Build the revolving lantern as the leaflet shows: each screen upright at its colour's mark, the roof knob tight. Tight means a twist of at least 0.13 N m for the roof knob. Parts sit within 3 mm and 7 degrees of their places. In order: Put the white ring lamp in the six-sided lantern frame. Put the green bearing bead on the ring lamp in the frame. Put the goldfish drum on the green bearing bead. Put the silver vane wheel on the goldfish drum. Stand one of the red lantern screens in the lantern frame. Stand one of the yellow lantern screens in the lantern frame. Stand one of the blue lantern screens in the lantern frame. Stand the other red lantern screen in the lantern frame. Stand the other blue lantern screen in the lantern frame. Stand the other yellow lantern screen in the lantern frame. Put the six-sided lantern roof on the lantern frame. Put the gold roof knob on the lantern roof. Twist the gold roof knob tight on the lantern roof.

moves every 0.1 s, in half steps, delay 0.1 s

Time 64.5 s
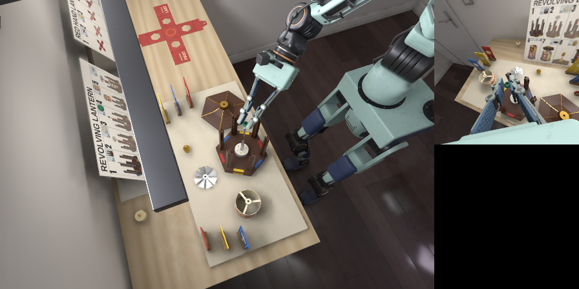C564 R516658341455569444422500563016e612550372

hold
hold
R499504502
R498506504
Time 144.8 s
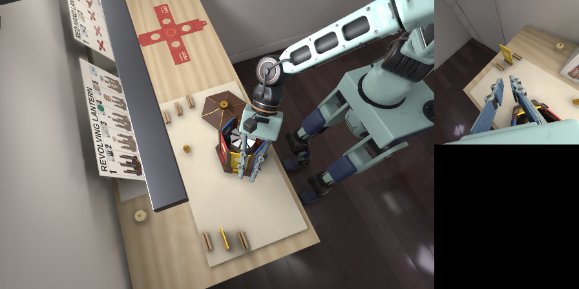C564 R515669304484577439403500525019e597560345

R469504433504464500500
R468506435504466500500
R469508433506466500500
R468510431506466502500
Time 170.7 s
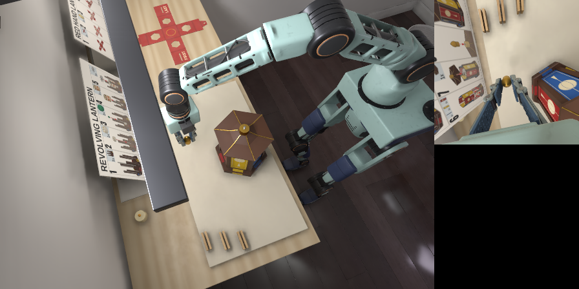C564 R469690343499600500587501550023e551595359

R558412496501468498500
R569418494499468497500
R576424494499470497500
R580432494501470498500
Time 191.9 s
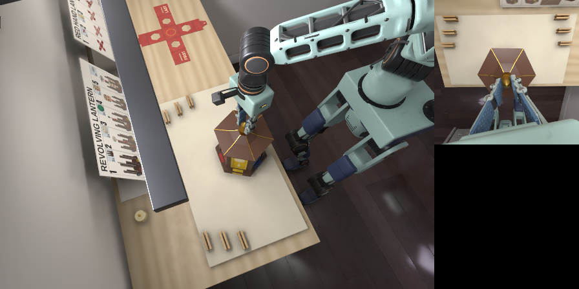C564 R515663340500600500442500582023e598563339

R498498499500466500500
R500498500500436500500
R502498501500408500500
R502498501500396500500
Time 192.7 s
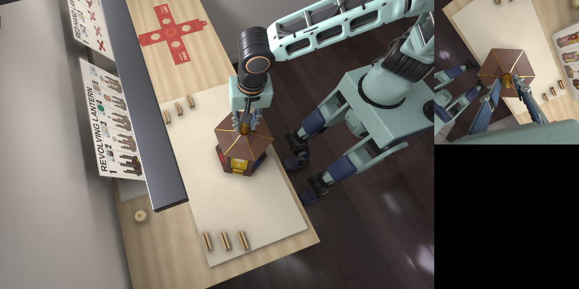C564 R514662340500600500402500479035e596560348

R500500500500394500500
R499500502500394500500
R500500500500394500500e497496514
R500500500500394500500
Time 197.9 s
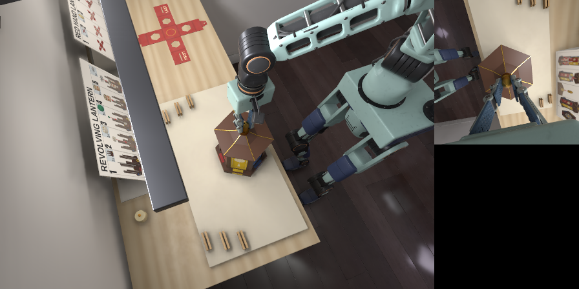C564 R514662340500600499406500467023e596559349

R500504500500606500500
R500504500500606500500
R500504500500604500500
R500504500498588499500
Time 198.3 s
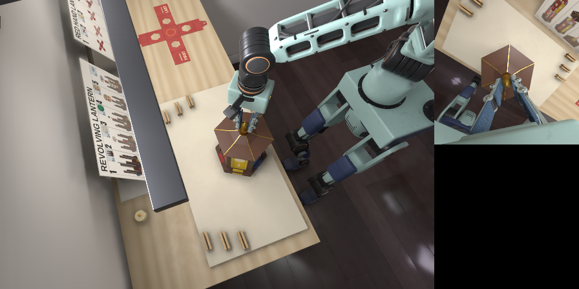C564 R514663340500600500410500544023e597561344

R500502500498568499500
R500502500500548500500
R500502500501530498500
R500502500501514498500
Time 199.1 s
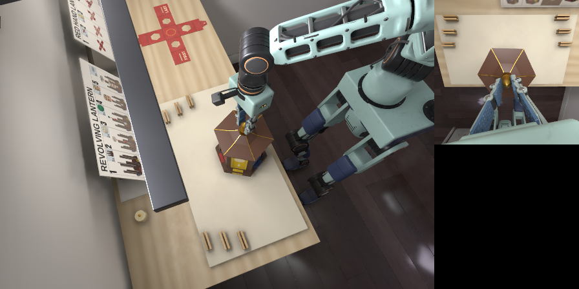C564 R514663340500600500441500580024e597563339

R500498500500438500500e498494514
R500500500500408500500
R500500500500398500500
R499500502500394500500
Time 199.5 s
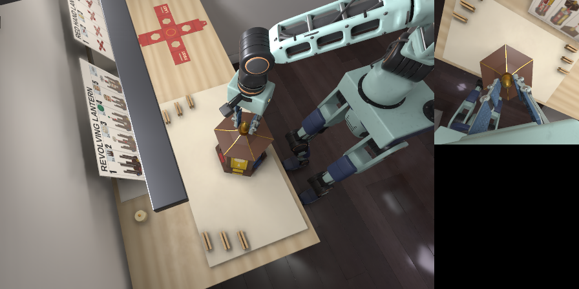C564 R514662340500600500408500539035e597561343

R500500500500392500500
R500500500500394500500
R500500500499396502500
R500500500499396502500
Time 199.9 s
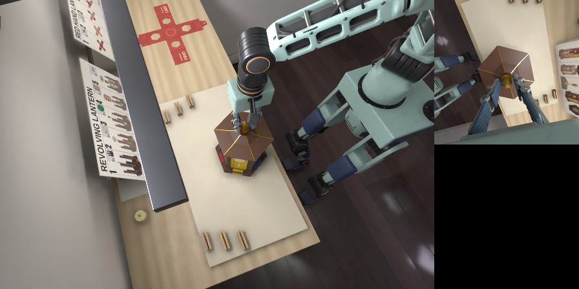C564 R514662340500600499408500460035e596559349

R500500500502394501500
R498500499502394501500
R500500500500394500500
R502500501500394500500
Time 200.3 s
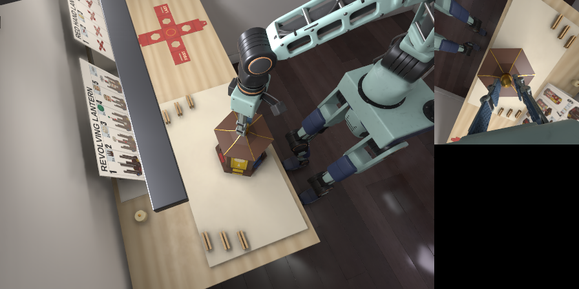C564 R514662340499600500465499406035e595558354

R500500500500392500500e497498512
R501500498500394500500
R501500498500394500500
R499500502502396501500
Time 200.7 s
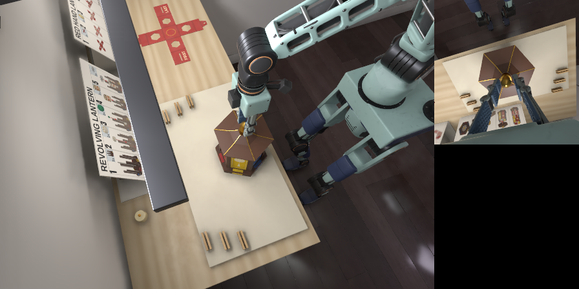C564 R514662340500600499543499410035e594557357

R499500502502394501500
R500500500500392500500
R500500500500396500500
R500500500500394500500
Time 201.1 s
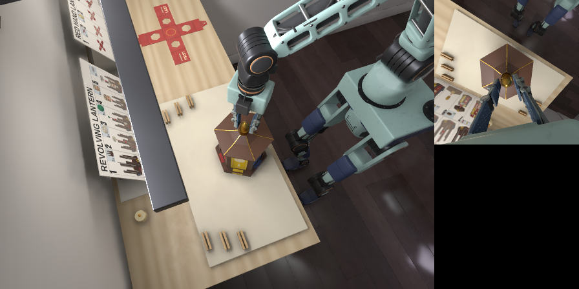C564 R514662340500600499595500468035e593557361

R501500498500394500500
R500500500502392501500
R500500500502394501500
R500500500500396500500
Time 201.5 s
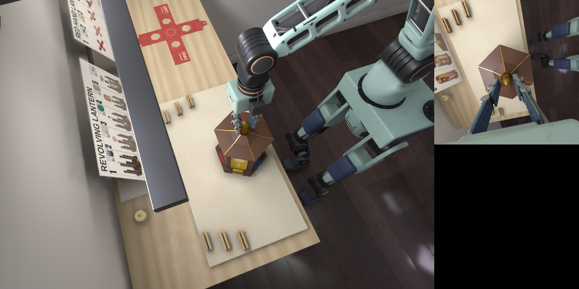C564 R514662340500600500589500546035e592557364

R500500500500412500500
R500500500500436500500
R500500500500466500500
R500500500500488500500
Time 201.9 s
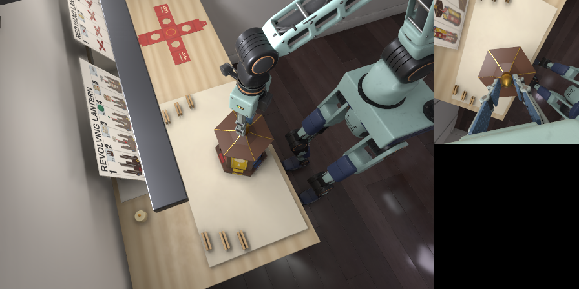C564 R514662340500600500549500587035e591557367

hold
R500500500500500500479
hold
hold
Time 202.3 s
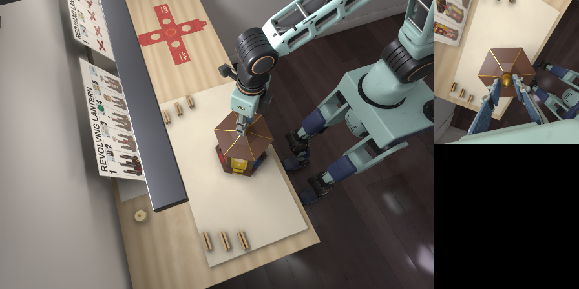C564 R514662340500600500547500588029e591557367

hold
hold
hold
R500502500500504500500
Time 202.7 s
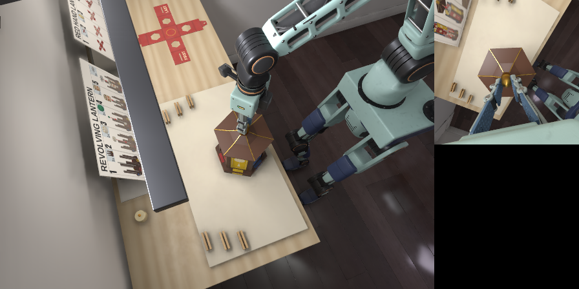C564 R514662340500600500547500588023e591557367

R500504500500516500500
R500506500500534500500
R500506500500564500500e504500484
R500506500498592499500
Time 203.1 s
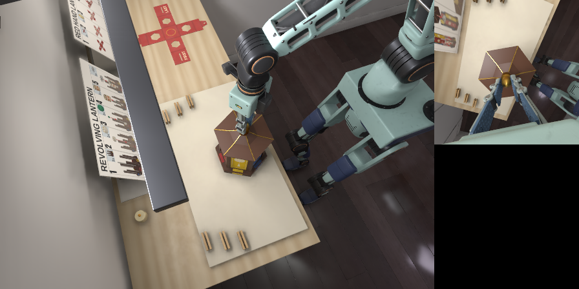C564 R514662340500600500562500578023e591557367

R500506500498604499500
R500506500500606500500
R500506500500606500500
R500506500500604500500
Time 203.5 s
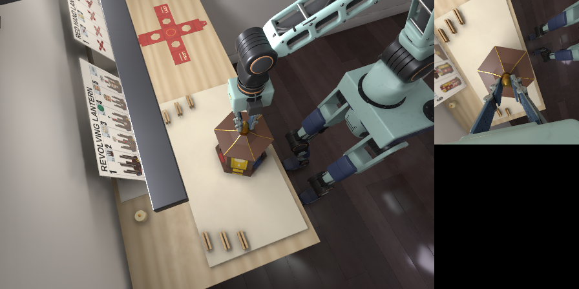C564 R514662340500600500599500513023e592557363

R500506500500606500500
R500506500500604500500
R500506500500606500500
R500506500500606500500
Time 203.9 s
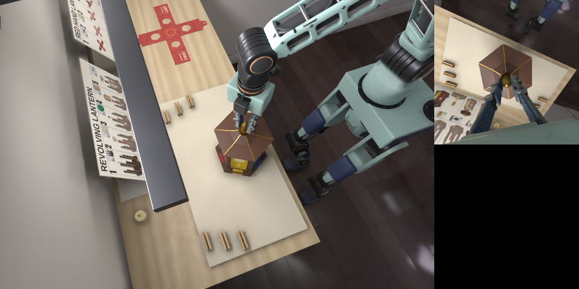C564 R514662340500600500580500440023e593557361

R500506500498606499500
R500506500498606499500e505504476
R500506500498606499500
R500506500498606499500
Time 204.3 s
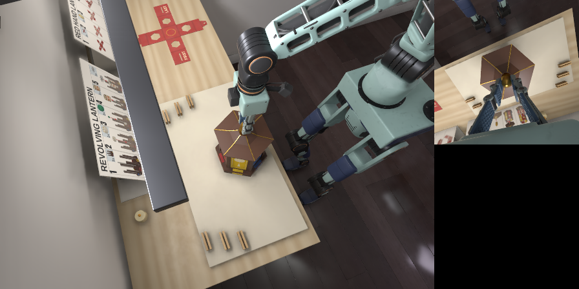C564 R514662340500600500514500401023e594557357

R500504500498606499500
R500504500498606499500
R500504500498606499500
R500504500498606499500
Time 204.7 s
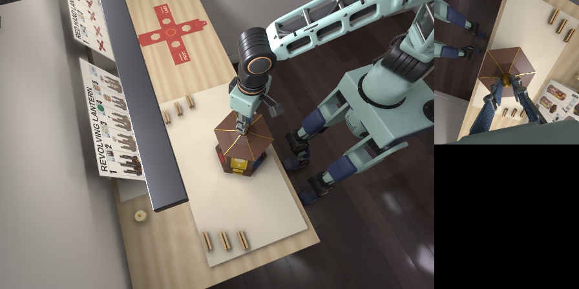C564 R514663340500600500439500421023e595558353

R501504498498604499500
R501504498500604500500
R501504498500604500500
R500504500500606500500e507512468
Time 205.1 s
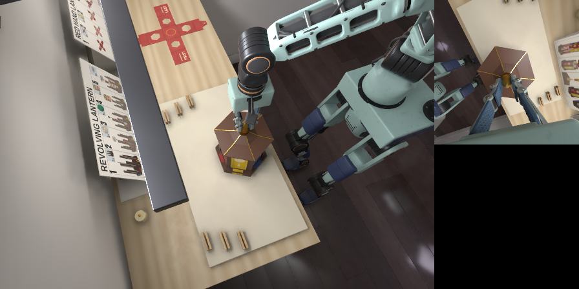C564 R514663340500600499401500486023e596559349

R500504500500606500500
R499504497500602500500
R499504497498588499500
R499504497498568499500
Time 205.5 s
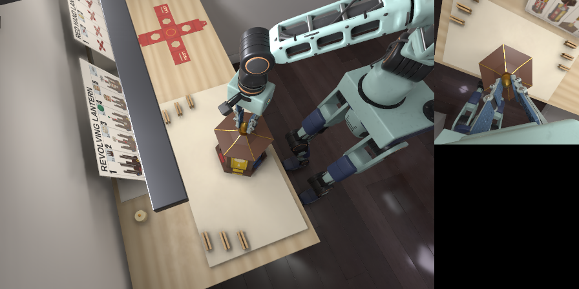C564 R514663340500600500419500559023e597562342

R500504500500548500500
R500502500500532500500
hold
hold
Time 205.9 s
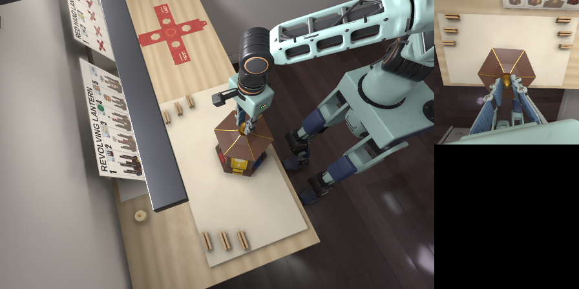C564 R514663340499600499440500580023e598563339

R500502500500504500500
hold
R500502500500502500520
hold
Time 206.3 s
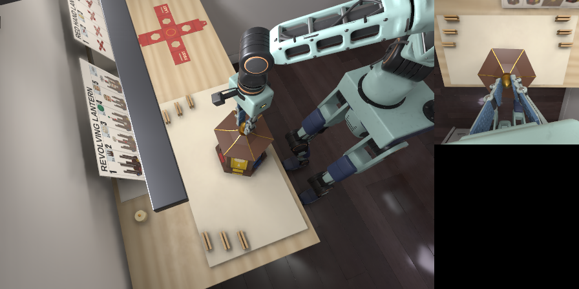C564 R514663340499600499441500581023e598563339

hold
hold
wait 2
R500498500
R500484500
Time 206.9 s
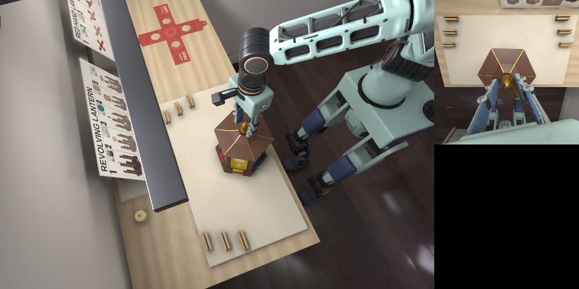C564 R514663340499600499442500581043e598563339

R502468501
R506458502
R514458503
R536460512
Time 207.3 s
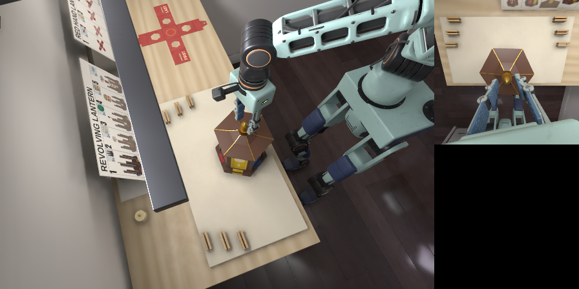C564 R515657340499600499442500581043e600561341

R561466520501500498500
R564478522
R555488518
R534496512
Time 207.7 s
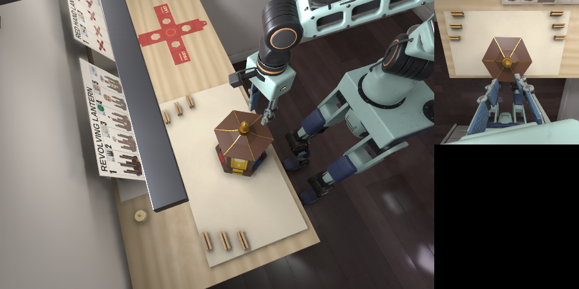C564 R525650344499600499442500581043e610555350

R519498506
R510500502e504498500
hold
hold
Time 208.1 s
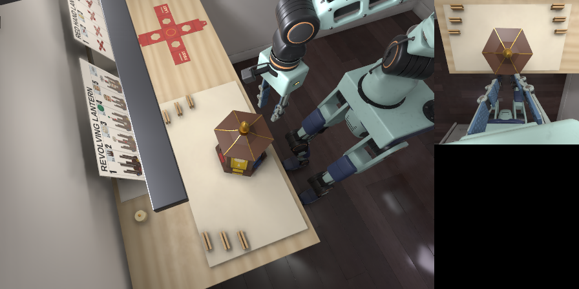C564 R531649346499600499442500581043e614552356

hold
hold
hold
hold
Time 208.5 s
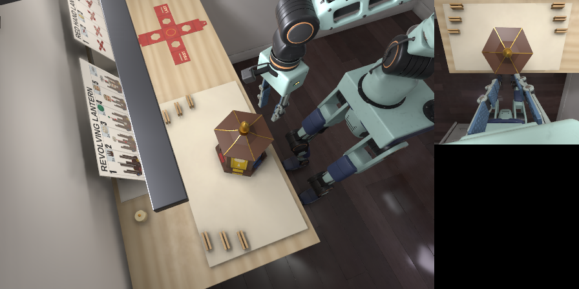C564 R531649346500600500442500581043e614552355

hold
hold
hold
hold
